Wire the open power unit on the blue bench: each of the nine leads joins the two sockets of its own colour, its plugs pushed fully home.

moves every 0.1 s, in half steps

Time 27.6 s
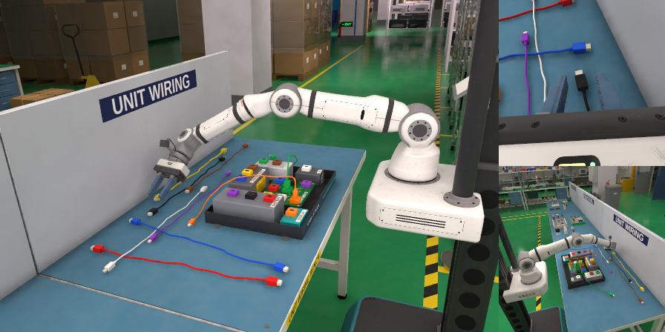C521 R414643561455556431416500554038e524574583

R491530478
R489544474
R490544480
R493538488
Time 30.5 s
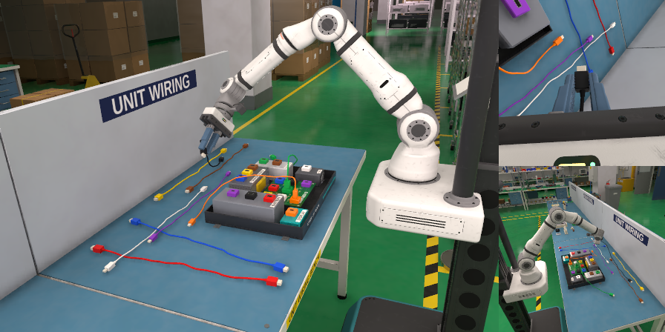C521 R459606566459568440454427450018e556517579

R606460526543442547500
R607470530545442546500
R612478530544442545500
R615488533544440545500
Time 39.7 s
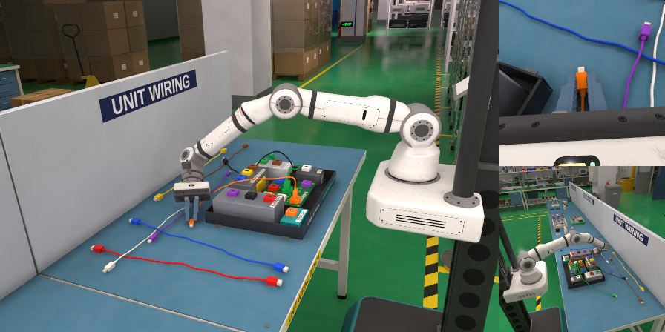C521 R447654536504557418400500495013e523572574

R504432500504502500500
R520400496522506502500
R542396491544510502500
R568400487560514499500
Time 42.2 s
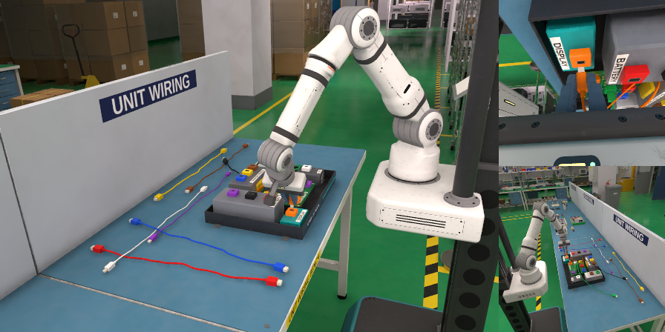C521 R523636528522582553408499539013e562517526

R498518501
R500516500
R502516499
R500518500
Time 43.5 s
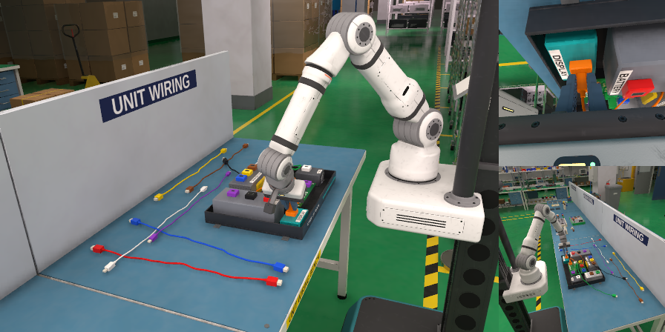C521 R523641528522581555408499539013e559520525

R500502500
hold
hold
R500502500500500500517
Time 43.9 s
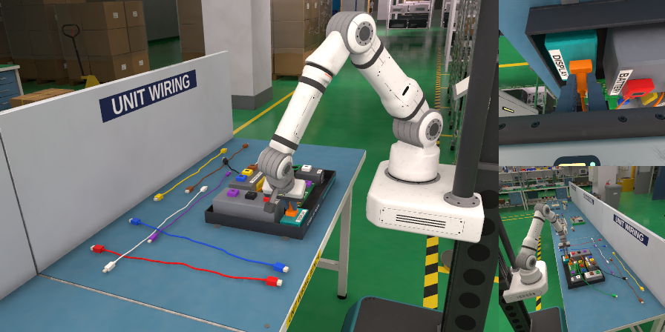C521 R523641528522581554408499539013e559520525

hold
hold
hold
hold
hold
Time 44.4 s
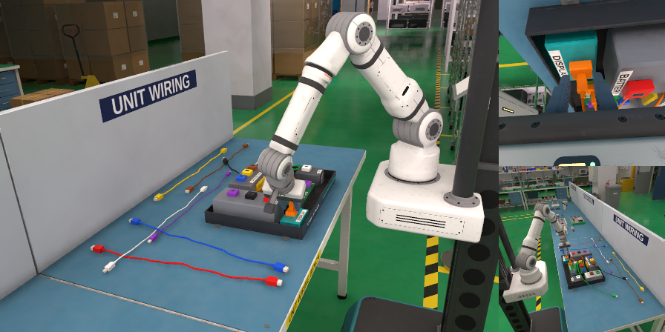C521 R523641528522581554408499539030e559520525

R494486492
R486460476498500501500
R461440468491500504500
R428438478480500508500
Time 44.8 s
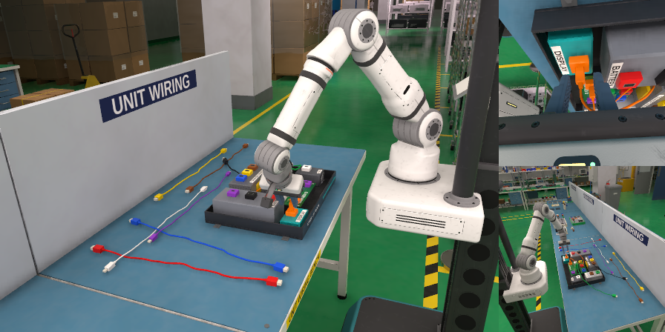C521 R519634524521583552408499539030e562518526

R397456501470500510508
R381482525464500513500
R377498544461500516500
R378504556457500517500
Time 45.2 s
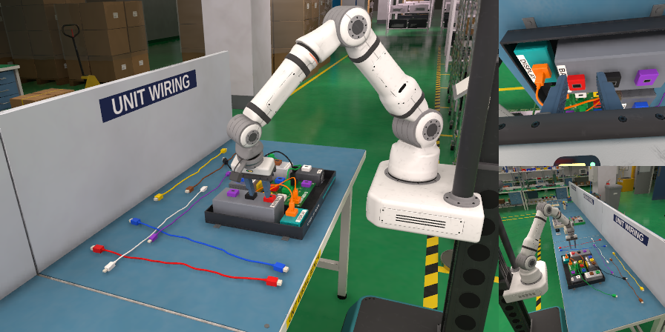C521 R497628527513594531408500539038e558517536

R384504565456500518500
R390504573454502519500
R400502582453502522500
R410500593453500522500
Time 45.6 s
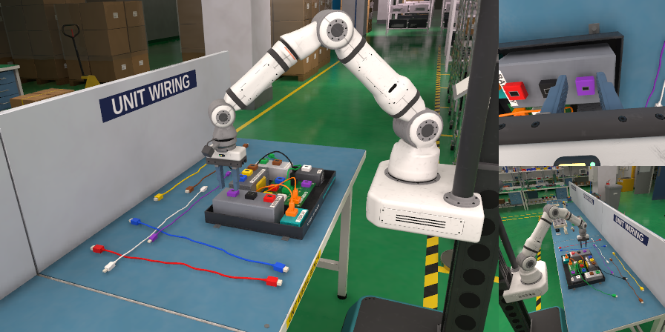C521 R475629542501600500408501539038e551519552

R426500604453500522500
R441498610452500520500
R453498617452500520500
R460498618453500522500
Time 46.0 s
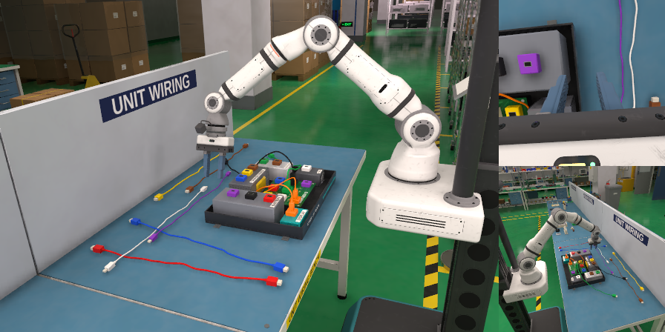C521 R463628561489595472408501539038e547524571

R457504617454500521500
R452506615456500520500
R444510611457500517500
R437514610459500517500
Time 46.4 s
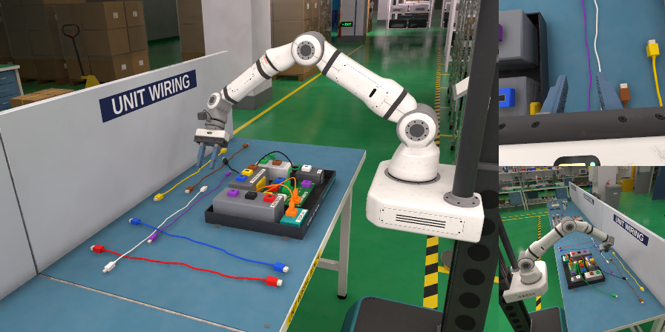C521 R452629588475577441408500539038e542538592

R436528597461500516500
R435550579467500515500
R447564545474500511500
R466566507
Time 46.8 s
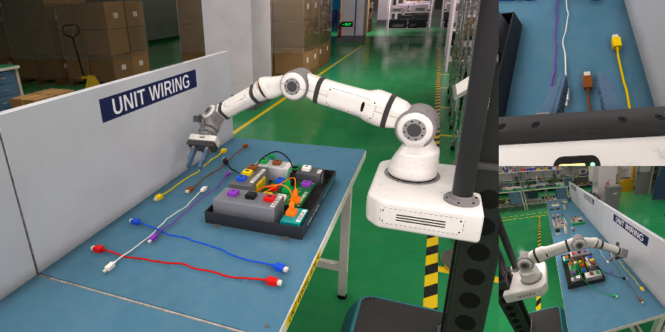C521 R440637604469559425407500538038e535569607

R486550486494502502500
R494522485
R498506496
hold
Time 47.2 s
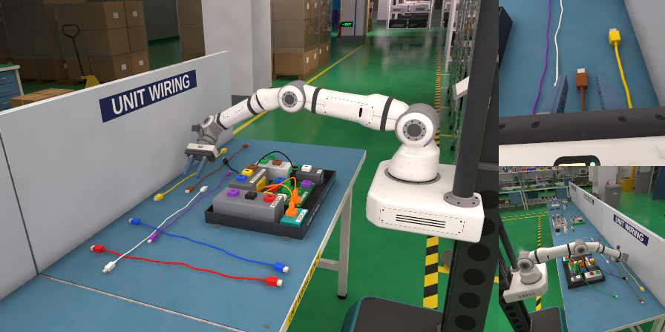C521 R438644603468556424408500539038e533576607

hold
R497514486502500499494
R494530474
R492542471
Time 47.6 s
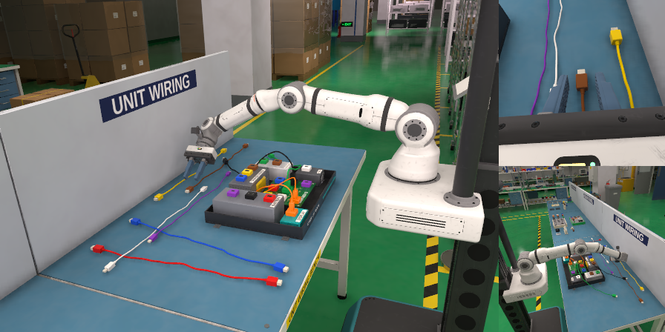C521 R437647600468557424408500539032e532577606

R495542478
R497534486
R497526493
R499514498
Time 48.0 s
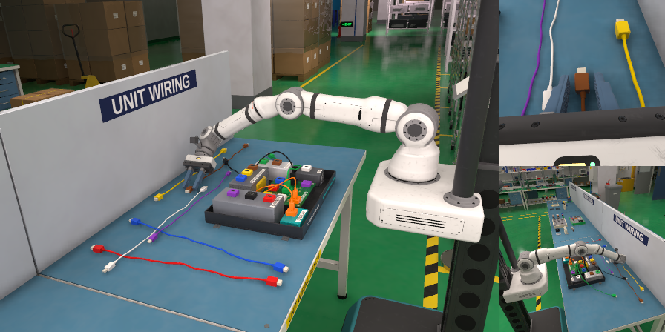C521 R436654597468557424408500539032e531582604

hold
R500504500500500500500
R500504500500500500468
hold
hold
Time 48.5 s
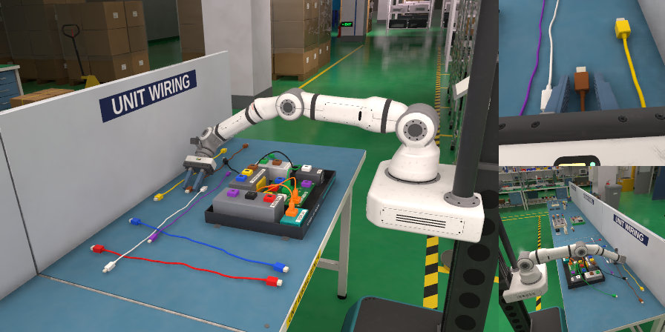C521 R436654597468557424408499538030e531582604

hold
hold
hold
hold
hold
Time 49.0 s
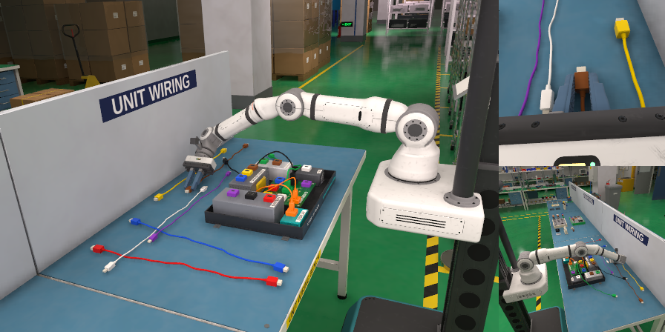C521 R436654597468557424408499539018e531582605

R507476512
R515446522506500498500
R537422526526500489500
R561420516550500480500
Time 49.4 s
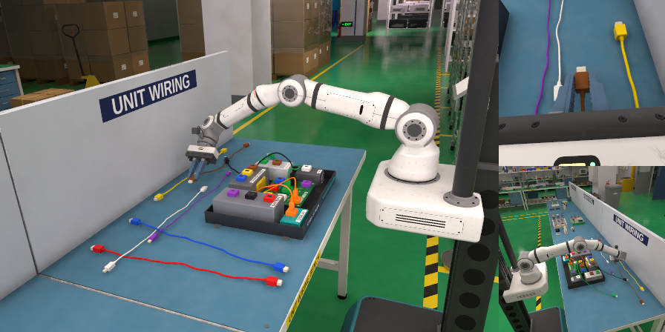C521 R441644601470566431408499539018e533571605

R579426502567498473500
R588438494571498469500
R591450489575498467500
R590454487575498467500
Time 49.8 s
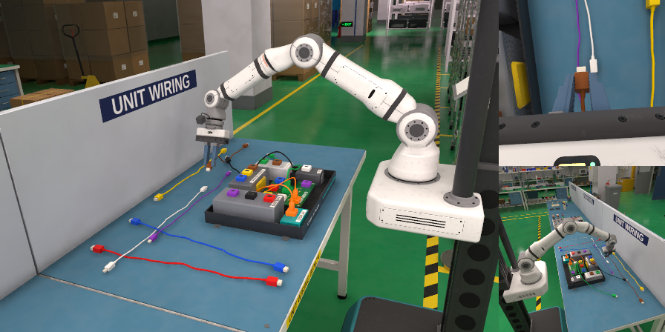C521 R458632600487595471408500539018e542537591

R591452484575498467500
R591452484575500467500
R593452484576500469500
R597452484576498469500
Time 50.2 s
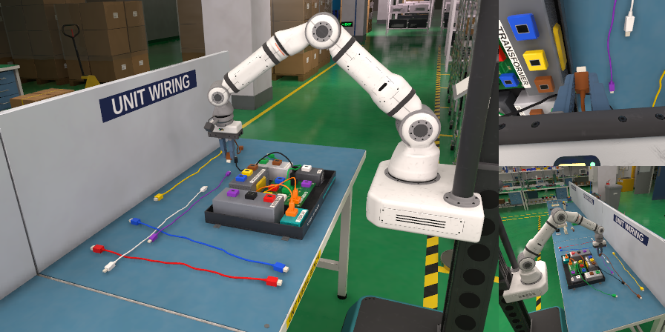C521 R476623596508597521408500539018e550521574

R603470493572498470500
R600494502563500474500
R572522512541500483500
R537538517519500492500
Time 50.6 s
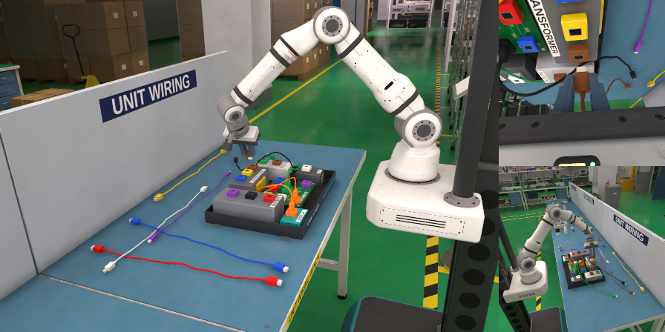C521 R492622596521582553407499538018e553517563

R512534514
hold
hold
hold
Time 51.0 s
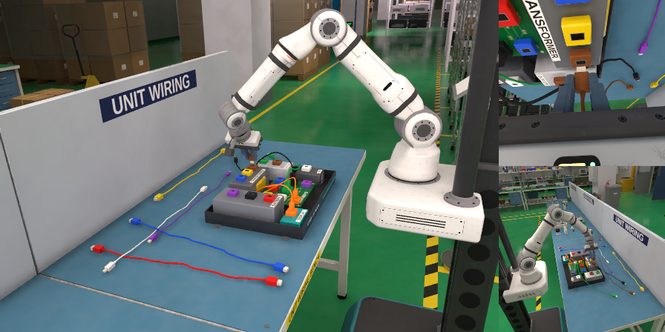C521 R494627598522581554408500538018e551519563

hold
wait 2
R503506503
R504512505
R504512505
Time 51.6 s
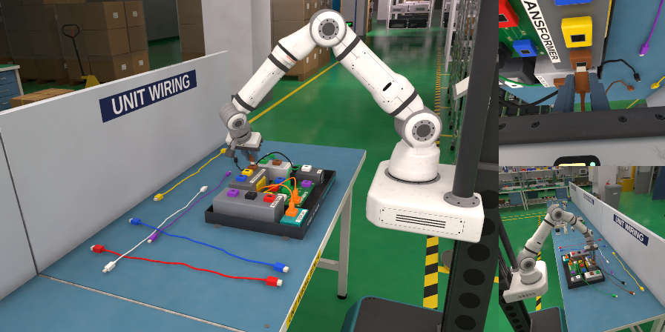C521 R494628599522581554408500538018e551519564

R501510502
R500510500
R500512500
R500514500
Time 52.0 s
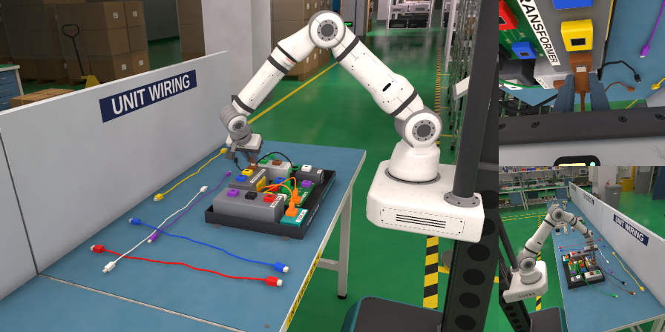C521 R494629599522581555408499538018e550520564

R500520500
R500522500
hold
hold
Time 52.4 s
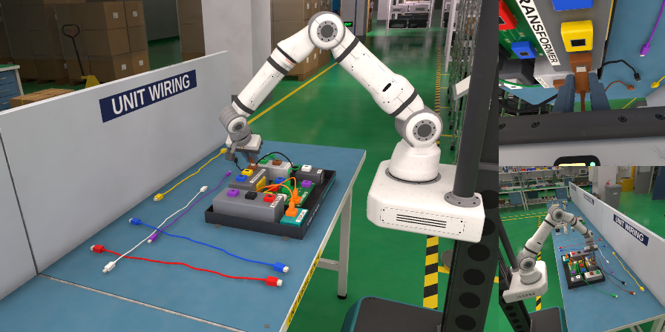C521 R494629599523580556408499538018e549521563

R500510500
R500498500
R498496501
hold
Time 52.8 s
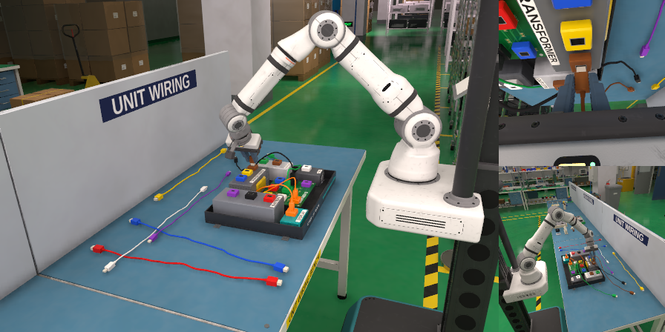C521 R494629599522581554408500538018e550520564

R500502500
R499508498
R501514497
R500518500
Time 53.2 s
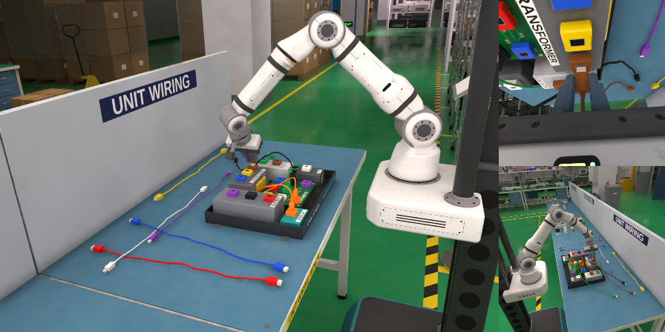C521 R494629599522580555408499538018e550520564

R500520500
hold
hold
hold
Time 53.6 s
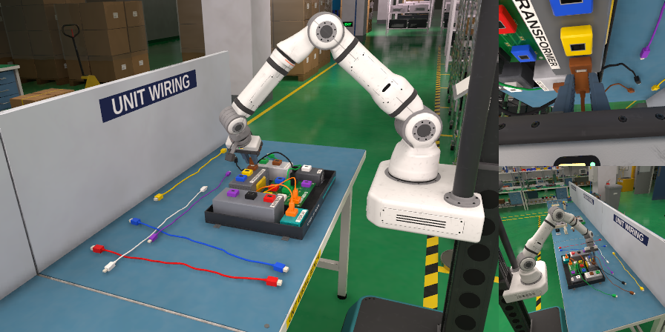C521 R494631599522581555408499538018e549521564

hold
R501518502
R501526502
R501528502
R501522502
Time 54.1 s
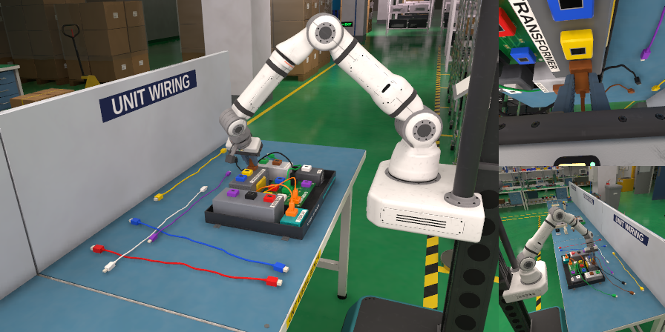C521 R494632599522580555408499538018e548522563

R501510502
R501504502
hold
hold
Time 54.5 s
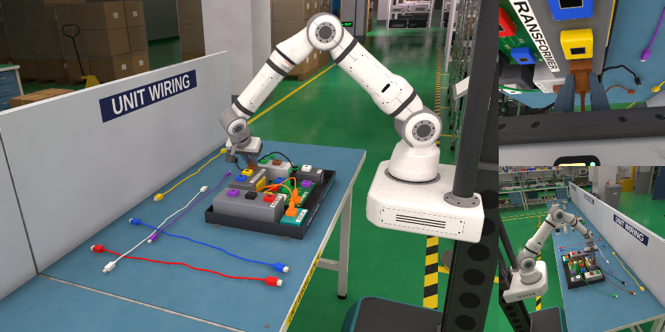C521 R494632599522581554408500538018e549521564

R500500500500500500500
hold
hold
hold
R500500500500500500512
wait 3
